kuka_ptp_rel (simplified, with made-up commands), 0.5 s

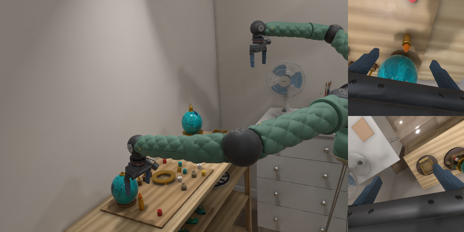R joints 118 41 -95 102 -66 98 -118, 726 -142 1329, 0 0 -100, 0 100 0, 110. L joints 102 84 -113 83 91 -69 8, 691 842 949, 17 3 -99, -16 99 0, 110. Torso joints 701. Base. Camera -373 1497 1644, 73 -62 -30, -67 -74 -9

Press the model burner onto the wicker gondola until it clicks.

R: PTP_REL {A1 0.11, A2 -0.01, A3 -0.16, A4 0.00, A5 0.06, A6 -0.09, A7 -0.04}
L: PTP_REL {A1 -1.36, A2 -1.35, A3 -5.40, A4 -1.29, A5 1.99, A6 7.10, A7 -0.85}
L: GRIP(44.1)
